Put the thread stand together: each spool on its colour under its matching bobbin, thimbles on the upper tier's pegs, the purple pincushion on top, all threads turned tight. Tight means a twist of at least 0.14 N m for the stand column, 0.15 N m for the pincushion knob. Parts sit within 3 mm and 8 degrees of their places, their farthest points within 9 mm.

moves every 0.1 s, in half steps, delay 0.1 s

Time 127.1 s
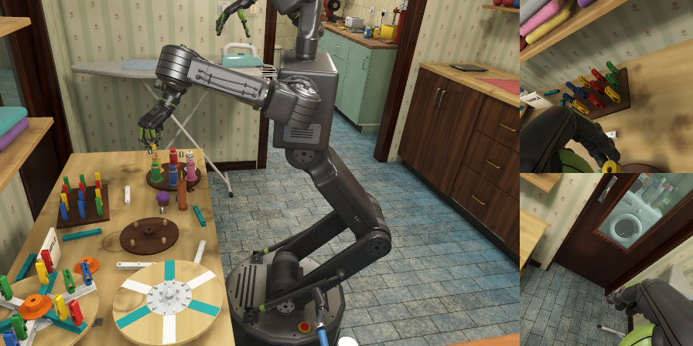C529 R476560637500600501400500508096t515488623i521606624m504606625r487607622l472604602e557555659 L416634532500600500573501568013t515469624i524442625m507440626r490458558l478459553e450558482

L502516505t500495499
Li500502499
L501500496500500500500t501495499m499503499r500500501l500500501
Lt501496499i499501500
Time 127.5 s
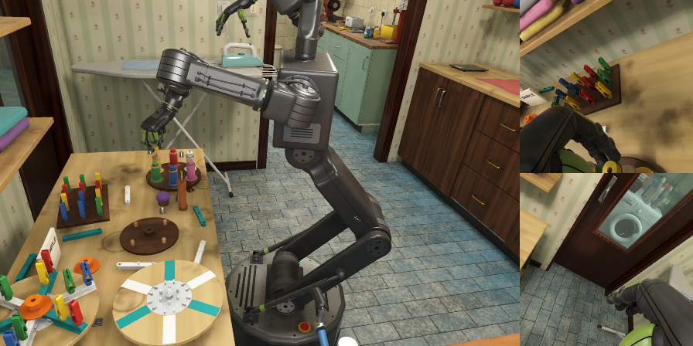C529 R476560637500600500400500508096t515488623i521606624m504606625r487607622l472604602e557554659 L416638534499600500573500568013t515469624i524442625m507440626r490458558l478459552e450560482

Lr500500502
L502504501l501501501
L501512503t500495499m500502499l501501501
L500516500
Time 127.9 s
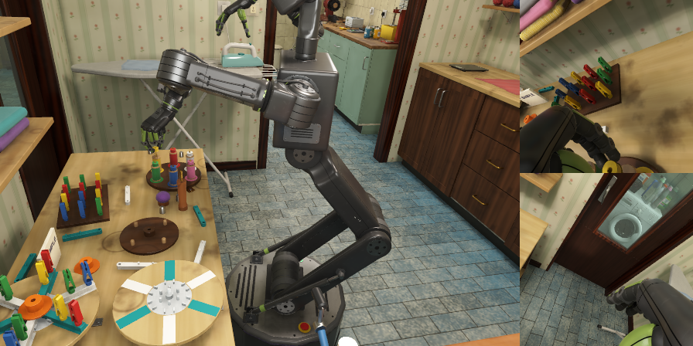C529 R476560637500600500400500508096t515488623i521606624m504606625r487607622l472604602e557555659 L416639534500600500573500568014t516470624i524441626m506440626r490458560l479460554e449561483

L501516498
L501516498
L501514498t499497499
L501508498t500499500i500501500m500501500
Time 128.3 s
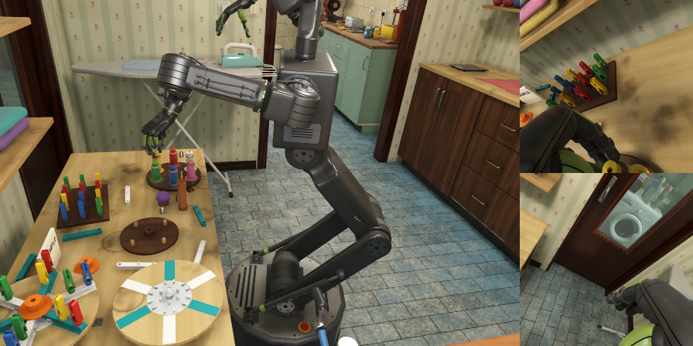C529 R476560637500600500400500508096t515488623i521606624m504606625r487607622l472604602e557555659 L416643534500600500573500568014t516469624i524441626m506440626r490458560l479460554e449563484

L503504499t500501500i500499500m500499500
Lt500503500i500496500m500497500
Lt500505500i500494500m500494500
Lt500508500i500489500m500489500r500500502l500500502
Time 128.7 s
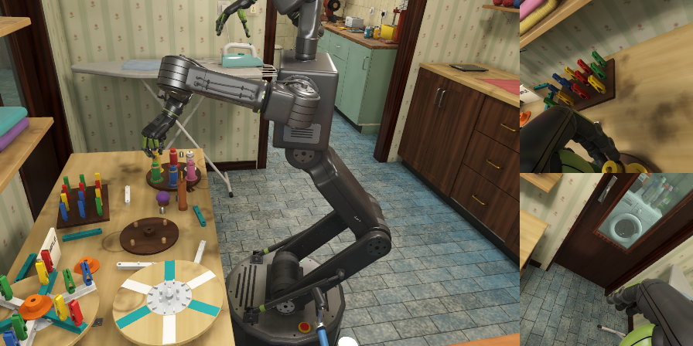C529 R476560637500600500400500508096t515488623i521606624m504606625r487607622l472604602e557555659 L416644534499600500573500569016t516471625i524440626m506439626r490458560l479460554e449564484

Lt500504500i500492500m500492500
Lm500496500
Lr500500502l500500502
L501494496
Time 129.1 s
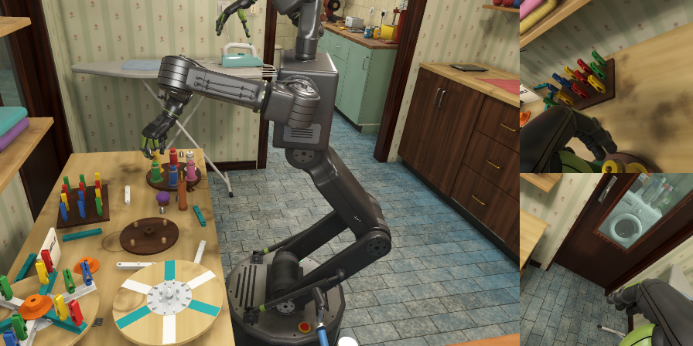C529 R476560637500600500400500508096t515488623i521606624m504606625r487607622l472604602e557555659 L416644534500600500573500568032t515476625i524430626m506429626r490458562l478460556e449564484

L501484496r500500502l500500502e504484501
L505470491t500505500i500495500m501496500r500500502
L517460476l500500501
L526456456r500501501
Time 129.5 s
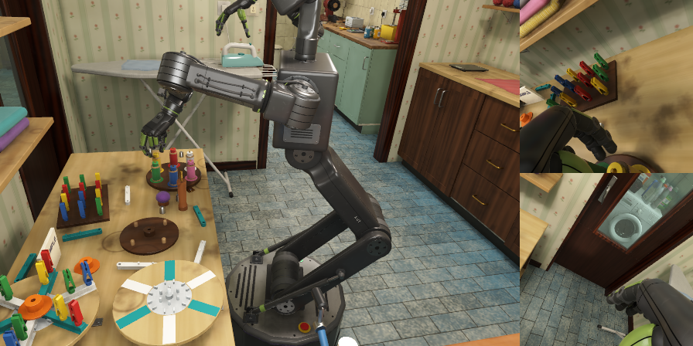C529 R476560637500600500400500508096t515488623i521606624m504606625r487607622l472604602e557554659 L417640533499600500573500568035t515478625i524428626m506428626r490458564l478460558e450559481

L538464435500498500500r500501501
L546476423500496500500l501501501
L550482418r500501501e516472429
L550482418499498497500e521472429
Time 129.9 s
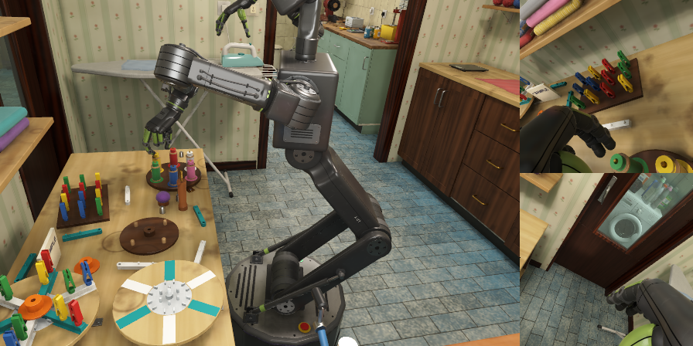C529 R476560637500600500400500508096t515488623i521606624m504606625r487607622l472604602e557554659 L424633521499600500572501569041t515481624i524425626m507426626r490459565l478460559e451554470

L552482418499496497500e523478428
L550482418e528482425
L550482418500498500500e533484423
L549482420500498500500e539484425
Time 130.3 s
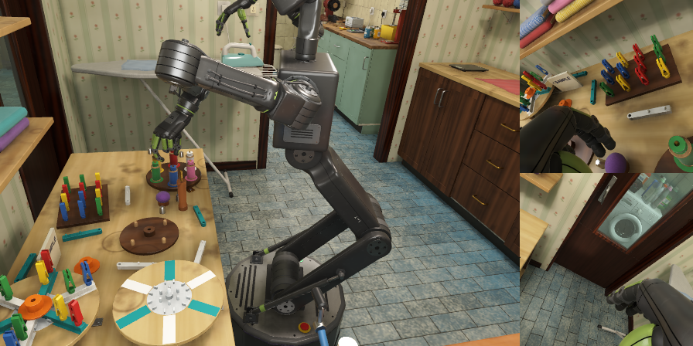C529 R476560637500600500400500508096t515488623i521606624m504606625r487607622l472604602e557555659 L437629501499600500571500571041t515481624i524425626m507426626r490460566l479461559e459548448

L545482427498496499500e538490427
L539486435e537496437
L530488451
L518492466
